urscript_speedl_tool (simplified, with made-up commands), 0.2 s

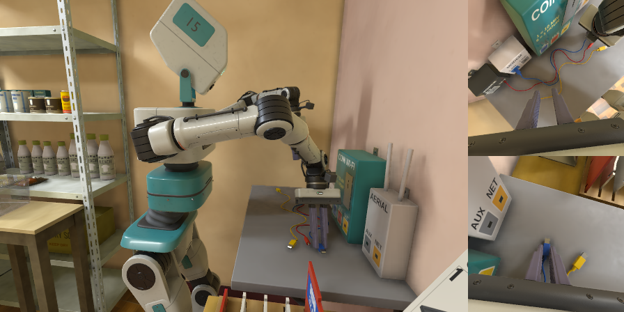R 265 401 634, 0 92 -38, -100 0 0, 15. L 270 195 945, 15 98 -14, -68 0 -73, 28. Base. Camera 416, 0 20 98, 100 -1 0

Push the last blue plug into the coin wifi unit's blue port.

right: speedl(in_tool([0.033, -0.002, -0.105, 0.03, 0.00, -0.08]), a=5)
right: rq_move(240)
left: speedl(in_tool([0.000, 0.000, 0.000, 0.00, 0.00, 0.00]), a=5)
left: rq_move(200)
set_base([0.000, 0.000, 0.00])
